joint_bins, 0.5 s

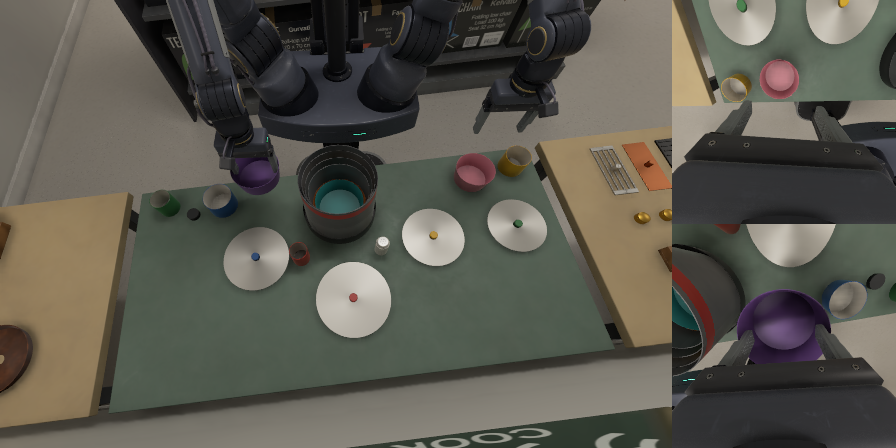R joints -43 17 -42 128 -14 41 12, 332 -208 182, 0 0 -100, 1 -100 0, 89. L joints -1 -6 -27 122 -25 57 -14, 276 380 237, 0 0 -100, 0 -100 0, 91. Torso joints 545. Base. Camera 773 17 831, -40 -3 -92, 1 100 -4

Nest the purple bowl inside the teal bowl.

87 115 147 88 131 195 173 212 128 128 128 128 128 128 128 211 128 128 128 128
